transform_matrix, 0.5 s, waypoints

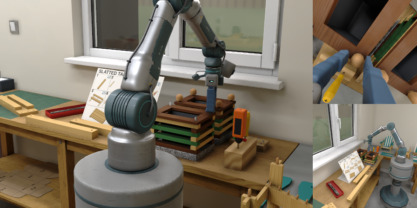R 537 -201 184, -1 0 -100, 100 0 -1, 43. Base. Camera -1107 -351 647, 94 22 -27, 23 -97 0
matrix: -0.003 1.000 -0.009 0.537 1.000 0.003 -0.001 -0.201 -0.001 -0.009 -1.000 0.184; gripper: 0.043
base: 0.000 0.000 0.000

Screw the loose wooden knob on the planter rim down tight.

matrix: -0.941 0.339 -0.005 0.524 0.339 0.941 0.008 -0.182 0.007 0.006 -1.000 0.184
